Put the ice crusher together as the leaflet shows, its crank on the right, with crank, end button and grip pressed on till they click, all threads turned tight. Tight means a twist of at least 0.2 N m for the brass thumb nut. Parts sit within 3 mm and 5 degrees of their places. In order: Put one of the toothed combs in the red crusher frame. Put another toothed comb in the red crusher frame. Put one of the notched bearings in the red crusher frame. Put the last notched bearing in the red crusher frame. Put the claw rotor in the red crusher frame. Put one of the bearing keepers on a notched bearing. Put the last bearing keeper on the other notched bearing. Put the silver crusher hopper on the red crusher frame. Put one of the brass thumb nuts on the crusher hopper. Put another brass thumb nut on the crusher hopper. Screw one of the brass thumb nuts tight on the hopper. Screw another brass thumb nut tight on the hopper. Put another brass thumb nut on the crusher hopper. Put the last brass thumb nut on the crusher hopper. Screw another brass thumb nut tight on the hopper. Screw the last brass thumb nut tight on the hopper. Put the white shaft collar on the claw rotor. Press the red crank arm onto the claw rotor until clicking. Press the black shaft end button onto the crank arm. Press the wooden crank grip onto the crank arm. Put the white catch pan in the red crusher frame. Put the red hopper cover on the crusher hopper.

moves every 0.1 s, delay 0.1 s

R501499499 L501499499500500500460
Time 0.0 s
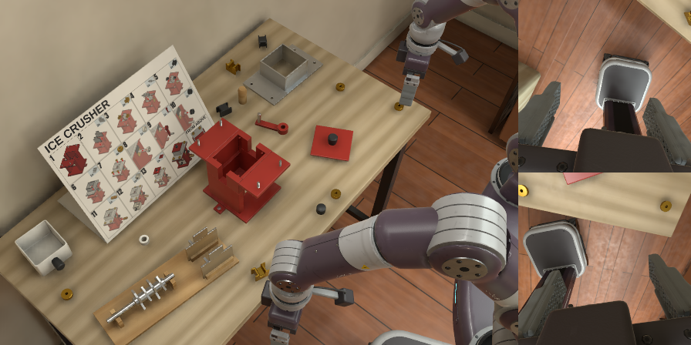C557 R593778494500600501531499595094e617669453 L517772349500600500531500595094e568669336

L503506500500495500460
L507518502500487500474
L512532504500478500500
L516542506500470500500
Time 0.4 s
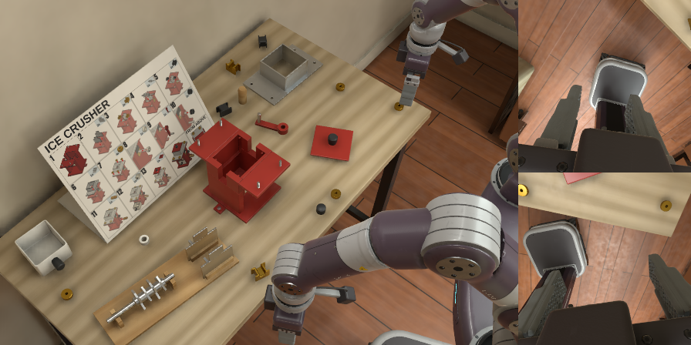C557 R593778494500600501531499595094e617669453 L519777350500600500518500598051e566670337

L517549507500464501500
L519552507500462501500
L518546506501467501500
L514537504501473501500
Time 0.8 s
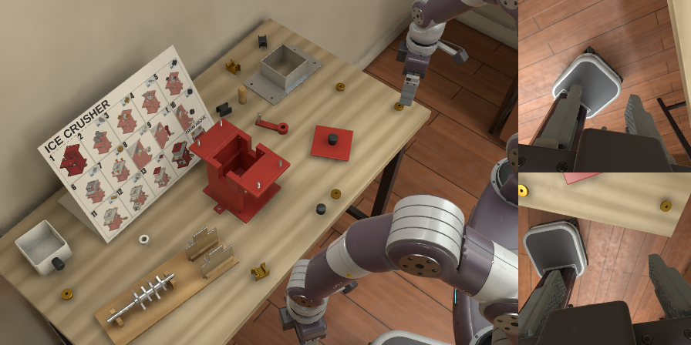C557 R593778494500600501531499595094e617669453 L525796352500600499472501596051e558679342

L509523502500483501500
L505509500500493500500
L502501500
hold
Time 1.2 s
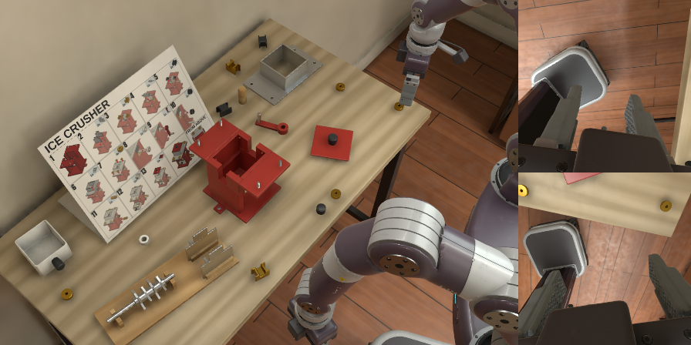C557 R593778494500600501531499595094e617669453 L529808354500600499447501585051e554686345

hold
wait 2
L501499498
hold
hold
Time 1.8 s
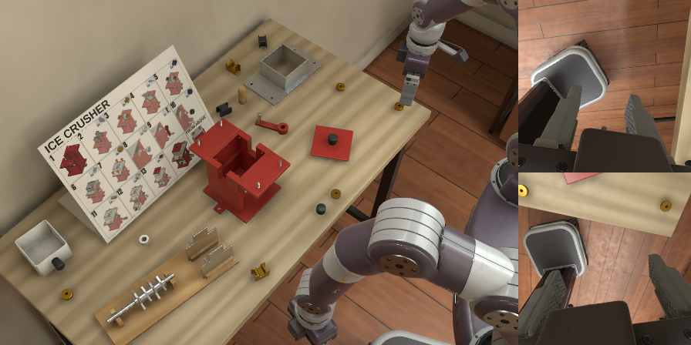C557 R593778494500600501531499595094e617669453 L529807354500600500447501585051e554686345

hold
B502498501
B508493502
B516486504
B524479507
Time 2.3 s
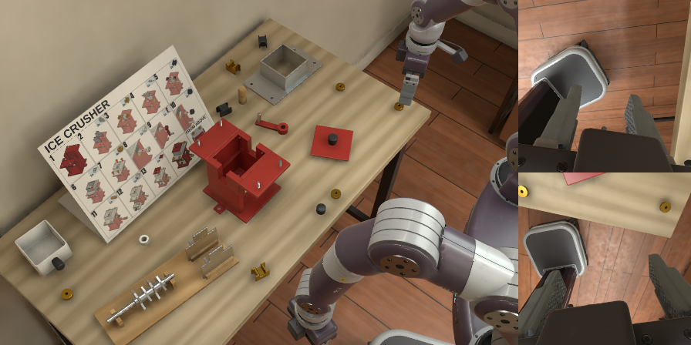C557 R592777495500600501531499595094e615669455 L528807354500600500447500585051e553686346

B532473509
B538467510
B543463512
B547460513
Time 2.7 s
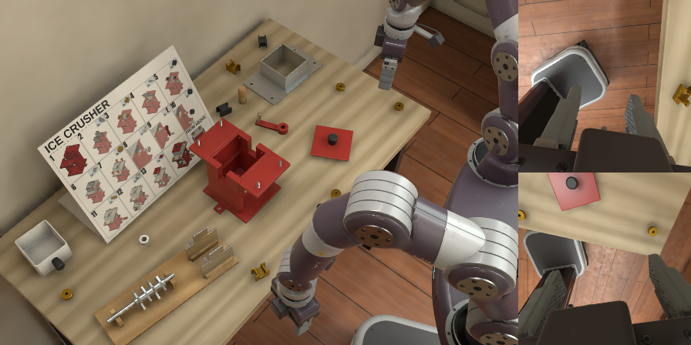C557 R582777506500600501529499596094e604669469 L521807364500600500445500584051e545686359

B549458514
B550456514
L501499499 B551456514
B549458514
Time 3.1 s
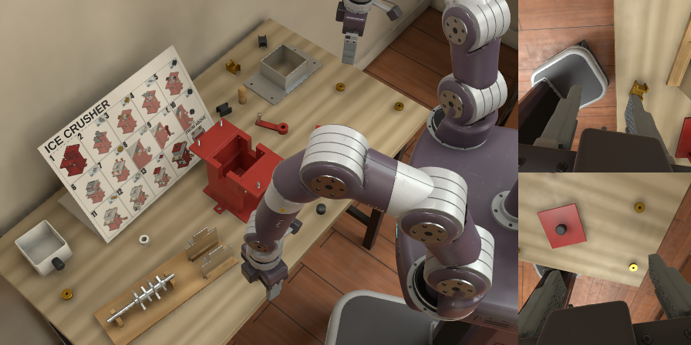C557 R559778530500600501524499597094e585669491 L505807386500600500442500581051e530686379

B546461513
B541464511
B536469510
B529474508
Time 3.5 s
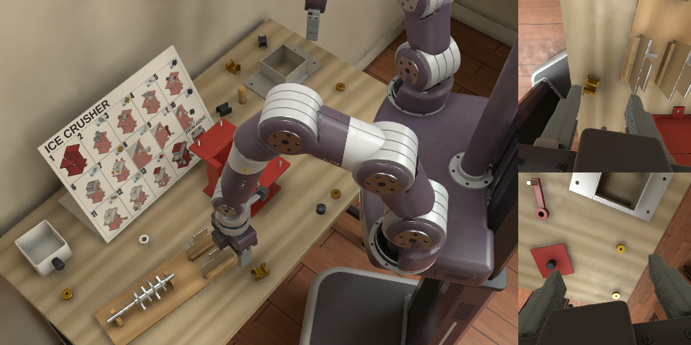C557 R540778548500600500521500598094e567669511 L491807402500600499439501579051e516686397

B522481506
B514488504
B506494502
hold
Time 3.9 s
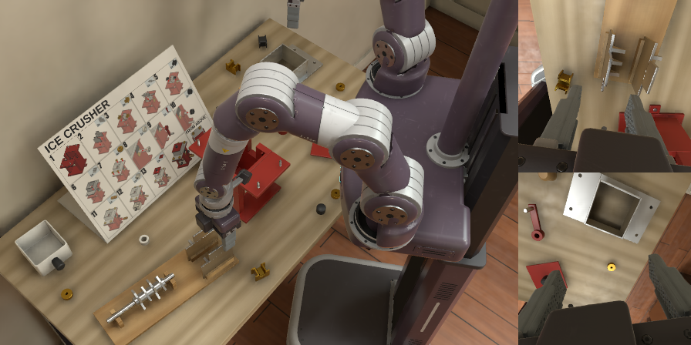C557 R528778560500600500519500598094e557669521 L483807412500600499437501578051e509686406

hold
hold
hold
hold
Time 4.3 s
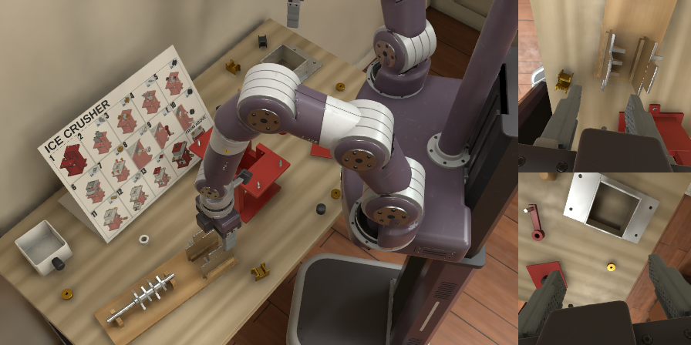C557 R528777559500600501519499598094e557669522 L483807412500600500437500578051e509686406

hold
hold
hold
hold
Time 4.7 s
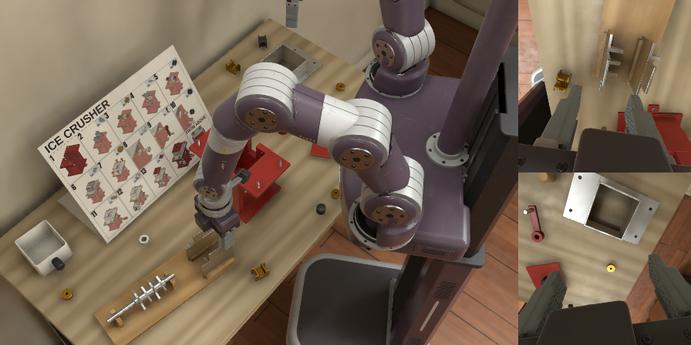C557 R528778560500600501519499598094e557669522 L482807412500600500437501578051e508686407

L497508496500500500486
L493517493
L493523493
L496525494
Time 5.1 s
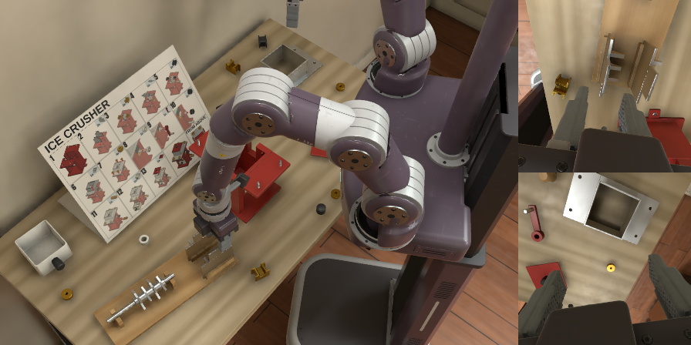C557 R528778560500600501519499598094e557669522 L481810411500600499437501578037e506689406

L499522496
L500516498
L501508500
L501502500
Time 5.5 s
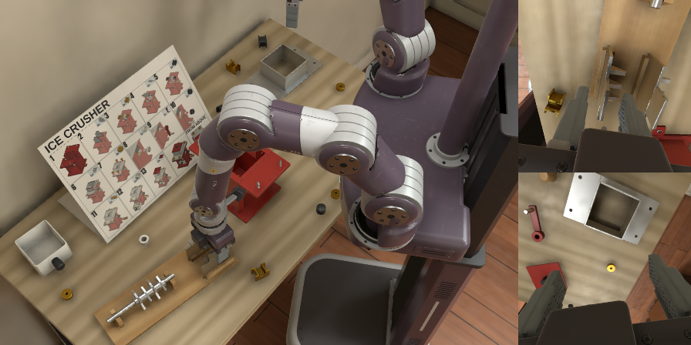C557 R528778560500600501519499598094e557669522 L479821409501600499437501578037e501697406

hold
L501499499500500500464
hold
hold
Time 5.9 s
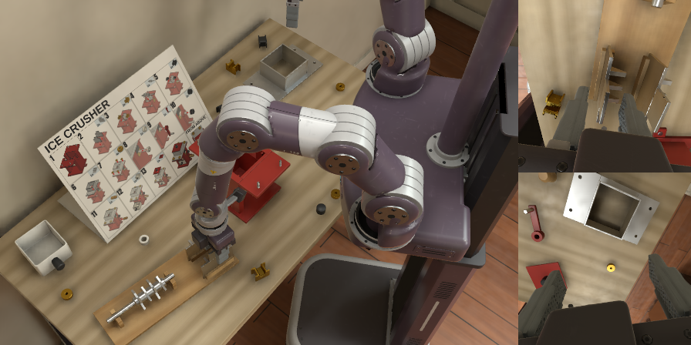C557 R528778560500600501519499598094e557669522 L479822410500600499437501578032e500698406

hold
hold
hold
L500488500
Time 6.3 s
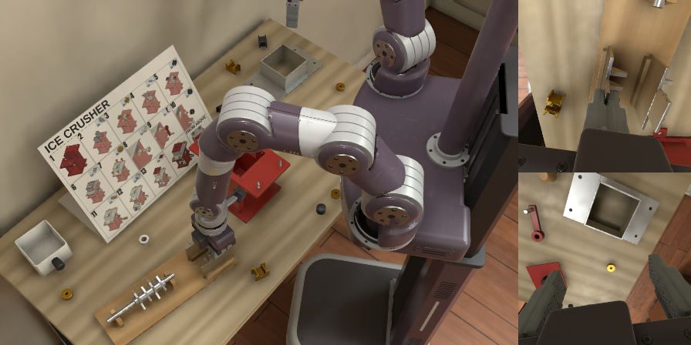C557 R528778560500600501519499598094e557669522 L479821409501600499437501578003e500698406

L501476500501502500500
L505465503501512500500
L509457506501523500500
L511451512501533500500
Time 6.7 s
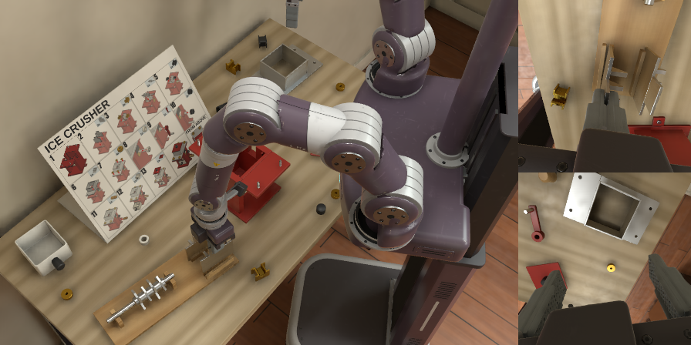C557 R528778560500600501519499598094e557669522 L480813410501600500443501582003e505690405

L511449519502541499500
L509454527502546499500
L507462533502549499500
L504470539502550500500
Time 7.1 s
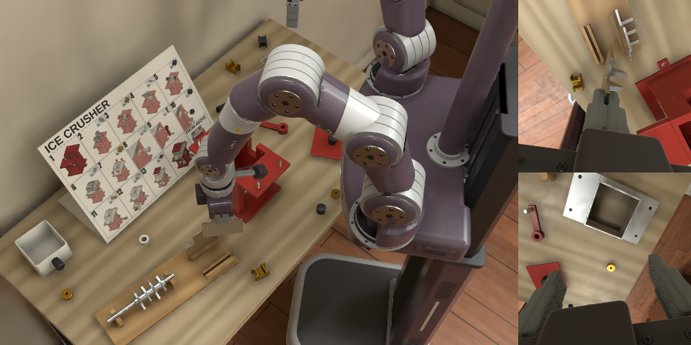C557 R528778560500600501519499598094e557669522 L484792418500600501497499600003e519675408

L501476543503551500500
L500482544503551500500
L499486545503550500500
L499489547504550500500
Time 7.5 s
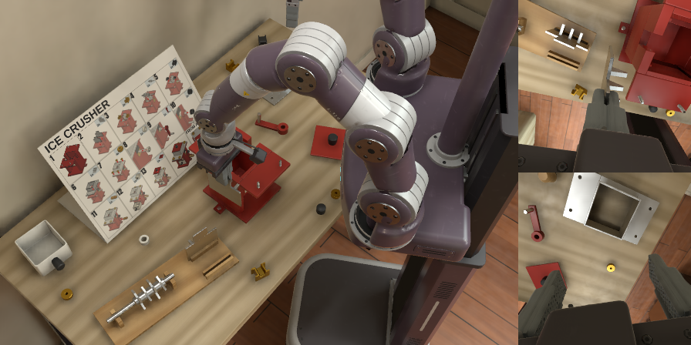C557 R528778560500600501519499598094e556669522 L485782434502600503559497580003e525672414

L499492547504550500500
L498495546505550501500
L498497545505550501500
L499500540506548501500
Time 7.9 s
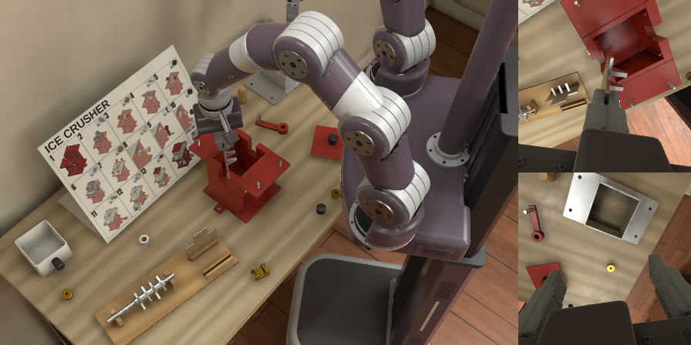C557 R528778560500600501519499598094e557669522 L485778457505600505599495509003e524675423

L499504534506544502500
L499508524505537502500
L499509515504528501500
L500505507503516501500
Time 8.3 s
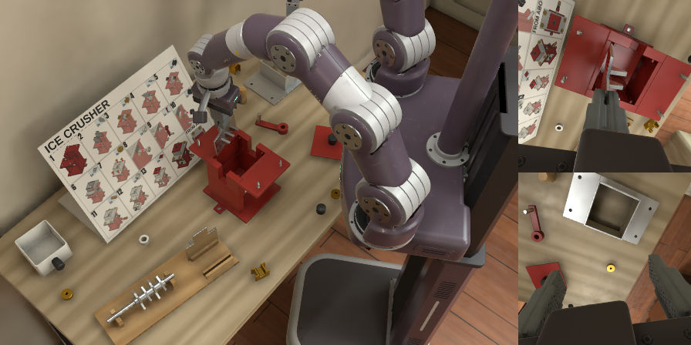C557 R528778560500600501519499598094e557669522 L484780472508599508584498446003e521681431

hold
L501499499
hold
hold
